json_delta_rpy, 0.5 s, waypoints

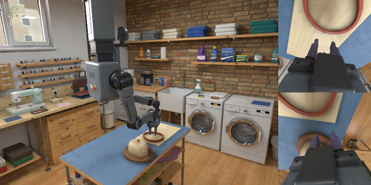R 431 6 127, 0 0 -100, 65 -76 0, 40. L 603 189 127, 0 0 -100, -67 75 0, 41. Base. Camera -466 -1320 903, 49 84 -23, 86 -50 -3

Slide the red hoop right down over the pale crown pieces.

{"right": {"position": {"x": 0.0, "y": 0.0, "z": 0.1}, "rotation": {"roll": 0.1, "pitch": 0.0, "yaw": 0.0}}, "left": {"position": {"x": -0.1, "y": 0.0, "z": -0.1}, "rotation": {"roll": 0.1, "pitch": 0.1, "yaw": 0.0}}, "base": {"forward": 7.0, "left": -4.3, "turn_left": 5.1}}
